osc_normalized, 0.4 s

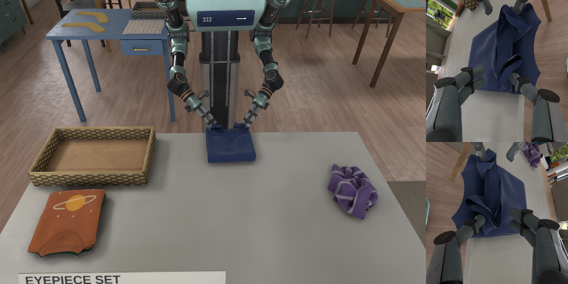R 312 -71 57, 56 61 -56, 71 0 71, 40, tips 0 -29 145, 12 28 147, -12 28 146. L 320 75 57, 57 -60 -56, -71 0 -71, 40, tips 0 29 146, 12 -28 147, -12 -28 146. Base. Camera 1358 -145 872, -75 6 -66, 8 100 0

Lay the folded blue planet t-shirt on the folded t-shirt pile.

[-0.072, -0.079, 0.068, 0.000, 0.000, 0.000, 0.36, 0.000, 0.000, 0.000, 0.000, 0.000, 0.000, 0.000, 0.000, 0.000, -0.070, 0.078, 0.070, 0.000, 0.000, 0.000, 0.37, 0.000, 0.000, 0.000, 0.000, 0.000, 0.000, 0.000, 0.000, 0.000, 0.000, 0.000, 0.000]
